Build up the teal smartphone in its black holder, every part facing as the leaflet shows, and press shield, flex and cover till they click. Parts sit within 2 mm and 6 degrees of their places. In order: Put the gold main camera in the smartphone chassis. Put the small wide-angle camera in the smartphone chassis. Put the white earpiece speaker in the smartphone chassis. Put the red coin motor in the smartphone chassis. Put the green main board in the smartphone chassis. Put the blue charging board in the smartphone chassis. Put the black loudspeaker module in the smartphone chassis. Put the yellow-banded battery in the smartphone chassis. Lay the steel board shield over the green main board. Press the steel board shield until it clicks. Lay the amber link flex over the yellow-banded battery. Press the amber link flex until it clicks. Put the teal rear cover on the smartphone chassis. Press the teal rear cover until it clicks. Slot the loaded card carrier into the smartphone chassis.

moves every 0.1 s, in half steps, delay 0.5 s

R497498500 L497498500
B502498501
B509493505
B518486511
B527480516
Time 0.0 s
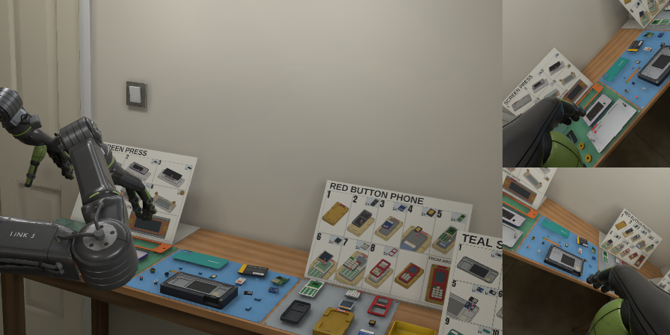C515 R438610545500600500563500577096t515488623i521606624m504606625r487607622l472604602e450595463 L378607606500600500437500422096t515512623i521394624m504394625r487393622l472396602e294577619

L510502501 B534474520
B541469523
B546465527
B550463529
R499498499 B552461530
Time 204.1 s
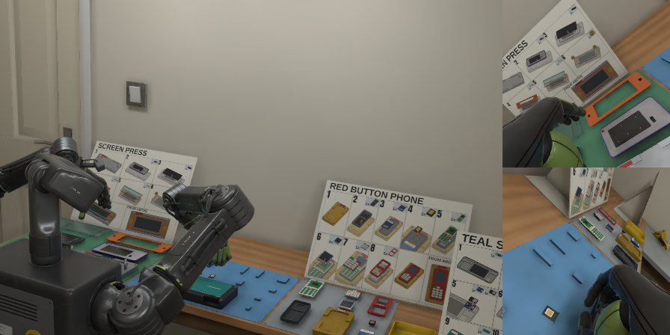C515 R484671627501600501597500475000t518535606i519557607m506543572r490540564l479539557e495608569 L392646660501600500460500409096t515512623i521394624m504394625r487393622l472396602e315633628

R498518520500496500500
R497528525500496500500
R497534522502494501500
R498532516502494501500
R500526507500496500500
R500514503
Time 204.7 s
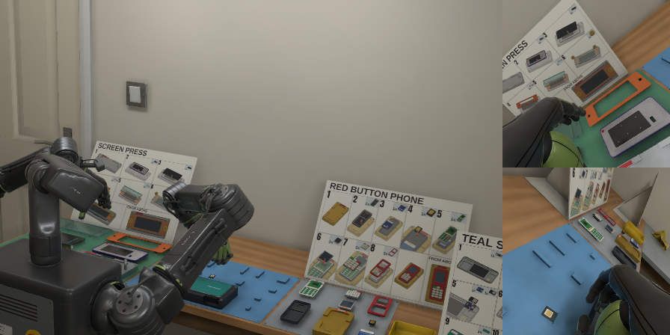C515 R484670628501600500597500476008t517531606i518563608m506544575r490540566l479539559e495608569 L392646660501600500460500409096t515512623i521394624m504394625r487393622l472396602e315633628

hold
hold
hold
hold
hold
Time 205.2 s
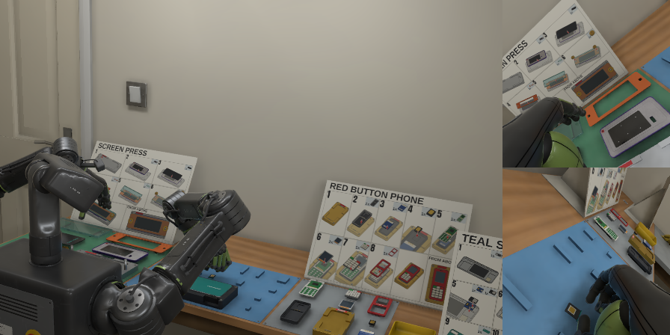C515 R483679634500600500598500480008t517531606i518563608m506544575r490540566l479539559e493613574 L392646660501600500460500409096t515512623i521394624m504394625r487393622l472396602e315633628

hold
R501496496
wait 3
R501508498
R501518498
R501518498
R501512498
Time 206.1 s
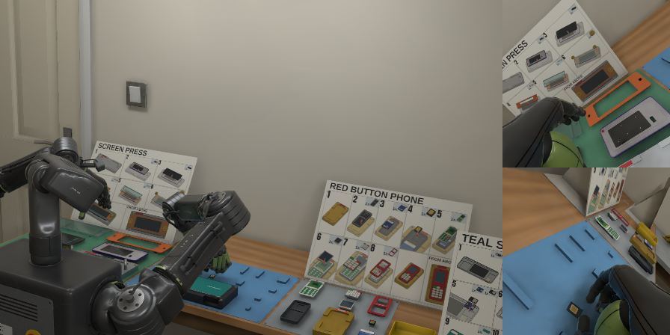C515 R483679634500600500598500481008t517531606i518563608m506544575r490540566l479539559e493613574 L392646660501600500460500409096t515512623i521394624m504394625r487393622l472396602e315633628

R501506498
hold
hold
R500498497
hold
hold
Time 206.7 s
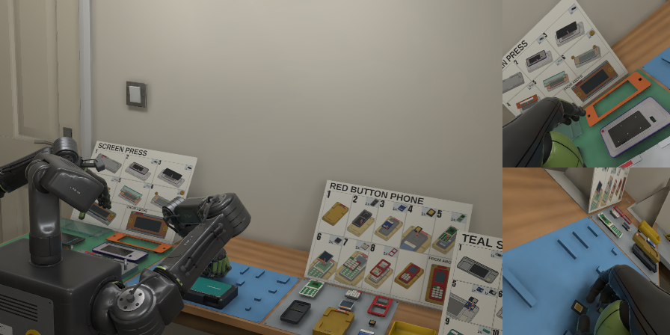C515 R483683634500600500598500480008t517531606i518563608m506544575r490540566l479539559e493615575 L392646660501600500460500409096t515512623i521394624m504394625r487393622l472396602e315633628

R501500498
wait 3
Rt500505500i501495500
hold
Ri501495500
Rt500498500i500499500
Rt500500498i500497498m500500499r500500499l500500499
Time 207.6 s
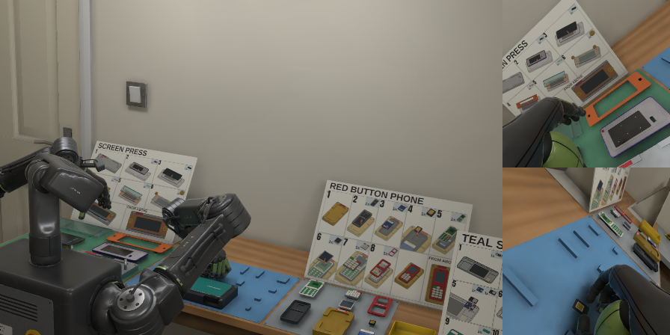C515 R483684634500600500598500481008t517531606i518563608m506544575r490540566l479539559e494615575 L392646660501600500460500409096t515512623i521394624m504394625r487393622l472396602e315633628

Rt501503497i501496497m500500497r500500497l501500497
R501494498i501495498
R501484496m500500497r500500497l501501497
R502476494m500500497r500500497
R503470490m500500497r500500497l500500498
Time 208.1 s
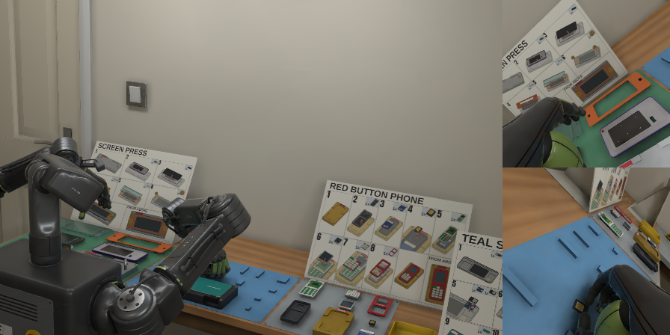C515 R483684634500600500598500481004t517533607i518559608m506544575r490540566l479539559e494615575 L392646660501600500460500409096t515512623i521394624m504394625r487393622l472396602e315633628

R503466482502502501500m500500497r500500497l500500498
R501464474502504501500
R501466464500504500500t499504498m500500497r500501498l500501498
R502468452500504500500
R503474441500506500500m500500497r499501498l500501498e518472461
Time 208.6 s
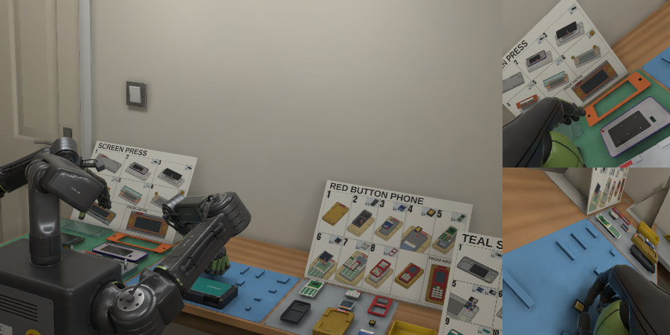C515 R483680633500600500598500481003t518533606i519559608m506544570r491540561l479540555e494614574 L392646660501600500460500409096t515512623i521394624m504394625r487393622l472396602e315633628

R503478434501506498500e519470457
R503484426501506498500e513462450
R505492417500506500500m500501498r500502499l500501499e514464446
R504498415500506500500
R504504419500506500500
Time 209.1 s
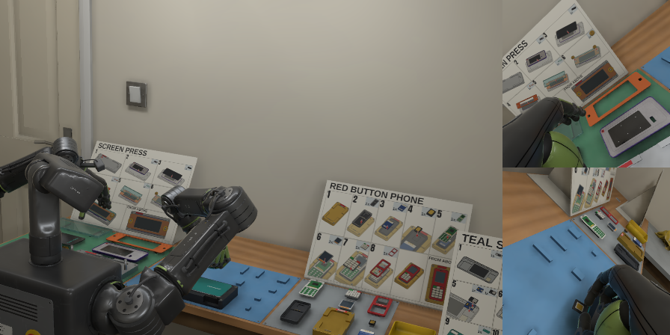C515 R483672624500600502597501477003t517533606i519559608m507544566r491541558l479541552e497609568 L392646660501600500460500409096t515512623i521394624m504394625r487393622l472396602e315633628

R504512429500506500500
R504516436498506499500
R502520445497506500500
R501522457500504500500
R502524470500502500500e506502492
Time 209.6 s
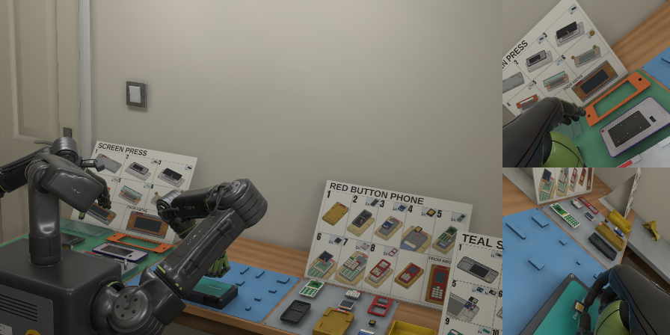C515 R484669603501600503596500472004t517533606i519559608m507545562r490542556l478542551e502600553 L392646660501600500460500409096t515512623i521394624m504394625r487393622l472396602e315633628

R501522481500502500500
R500516490
R500508497
hold
hold
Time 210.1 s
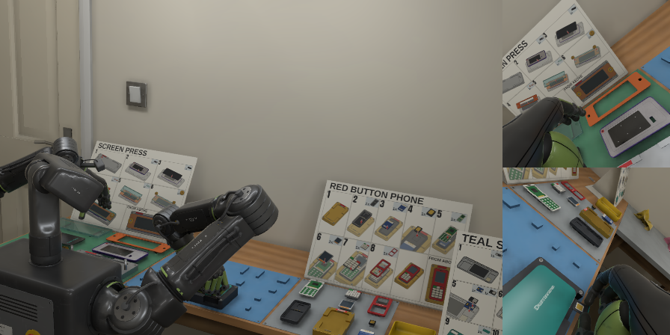C515 R484674589502600503595500468004t517533606i519559608m507545562r490543556l478542551e508601546 L392646660501600500460500409096t515512623i521394624m504394625r487393622l472396602e315633628

hold
hold
hold
hold
hold
R502500504500512497500
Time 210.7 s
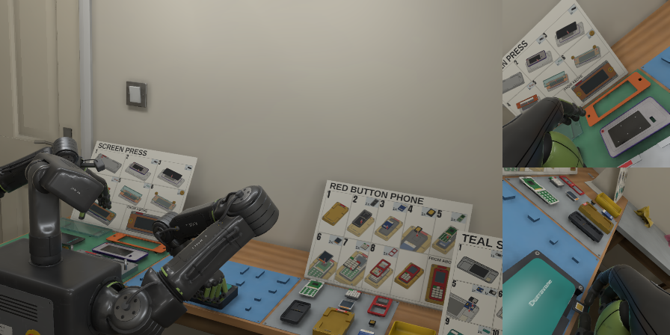C515 R484678587502600503594500467004t517533606i519559608m507545562r490543556l478542551e508601546 L392646660501600500460500409096t515512623i521394624m504394625r487393622l472396602e315633628

R501498508502522494500
R501498508501516496500
R502498504
R503500502500502500500t501503499i501495497
R503498502
hold
R502498501
hold
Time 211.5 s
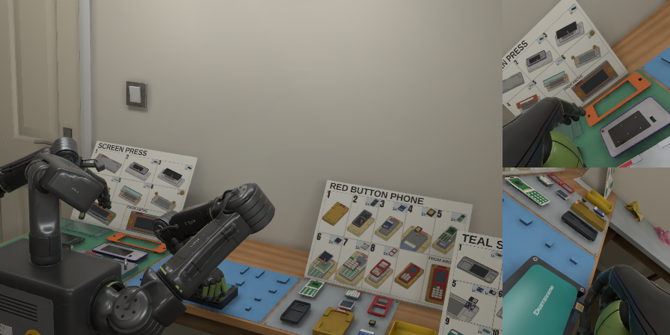C515 R484678589505600503591497458004t517533606i519559608m507545562r490543556l478542551e506601549 L392646660501600500460500409096t515512623i521394624m504394625r487393622l472396602e315633628

hold
R498500496
R497500490502500501500
R499498492503500507500
R502498494506502512500
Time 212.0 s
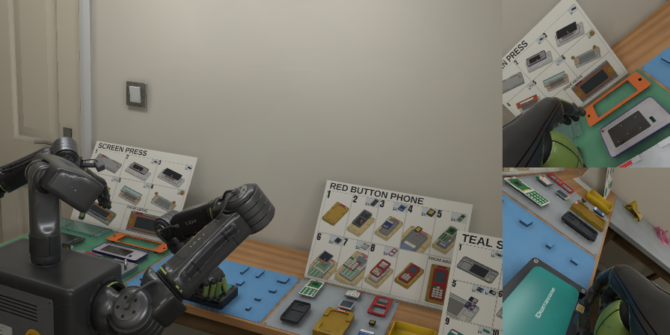C515 R485678589505600503590497457004t518533607i519558607m507545562r490543556l478542551e506601550 L392646660501600500460500409096t515512623i521394624m504394625r487393622l472396602e315633628

R501498496503502510500
hold
R501498498500500500500
hold
R501498498502500501500t500505497
